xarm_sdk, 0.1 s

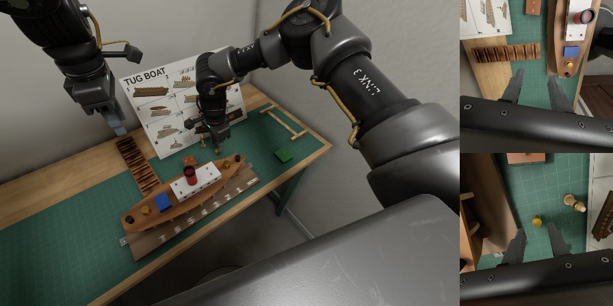R 570 -133 59, -1 0 -100, 96 27 -1, 36. L 509 104 296, 0 -1 -100, -100 -1 0, 40. Base. Camera 121 -24 599, 58 -21 -79, -33 -94 0
right.set_servo_cartesian([569.7, -133.3, 59.0, -179.4, 0.0, 105.8])
right.set_gripper_position(281)
left.set_servo_cartesian([508.7, 104.1, 296.4, -179.8, -0.5, -89.4])
left.set_gripper_position(309)
base.move(0.0, 0.0, 0.0)

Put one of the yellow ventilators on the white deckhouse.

right.set_servo_cartesian([570.4, -132.2, 53.0, -179.7, -0.1, 105.8])
left.set_servo_cartesian([528.0, 128.0, 315.2, -179.6, -0.2, -89.3])
base.move(0.1, 0.0, 0.0)
